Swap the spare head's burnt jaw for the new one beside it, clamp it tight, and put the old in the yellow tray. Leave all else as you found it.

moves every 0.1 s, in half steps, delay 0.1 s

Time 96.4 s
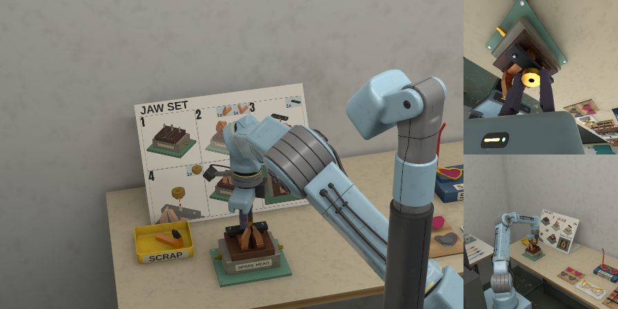C530 R499739596499600500537500593027e523660523

R509498495499608497500
R506496496500590500500
R503496497500564500500
R502494501500534500500
hold
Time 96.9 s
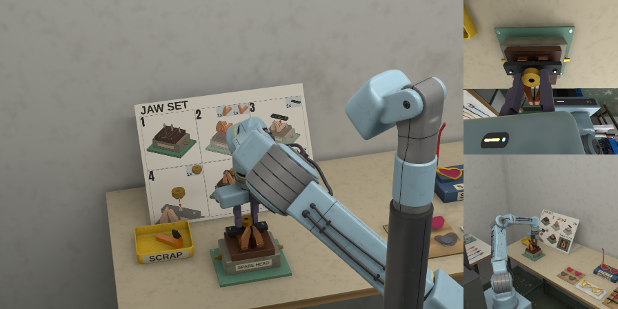C530 R501739594500600499593501536027e515665517

hold
R500500500
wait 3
R500500500500500500511
hold
hold
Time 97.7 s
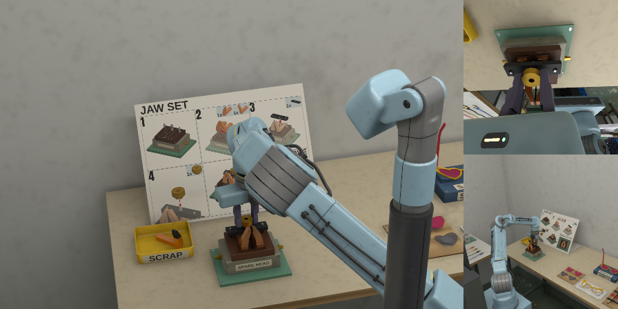C530 R501739594500600500594500535030e514665517

R500500500
R500500500500498500500
R500500504500476500500
R500498513500446500500
R499498517500418500500
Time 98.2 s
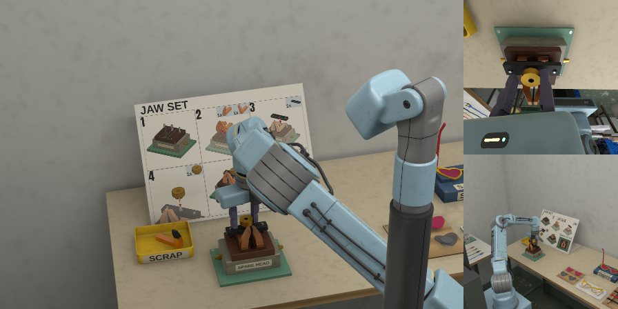C530 R501739595500600500584500553038e517664519

R493500515502396501500
R486500511501388503500
R483502508499386502500
R481502502500384500500
R481500498500384500500
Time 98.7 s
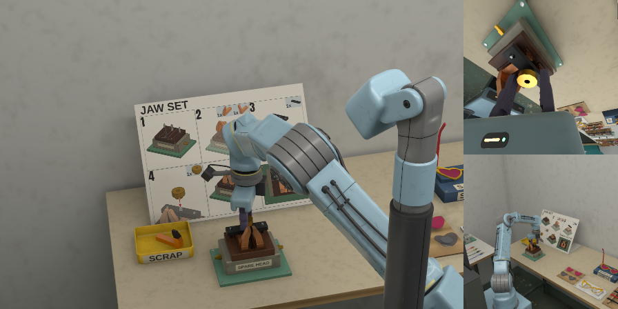C530 R498740598500600500496500600038e525660527

R483498494499386502500
R484500491499386502500
R486500487502384501500
R487500485502384501500
R492500483500386500500
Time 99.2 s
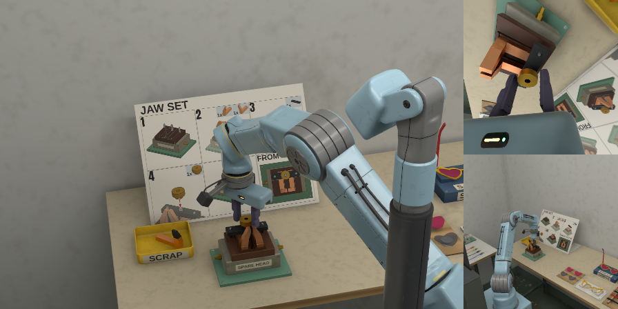C530 R494739595500600500414500551038e531657530

R498500481499386502500
R502500481499386502500
R506500483500384500500
R509500484500386500500
R511500485500386500500
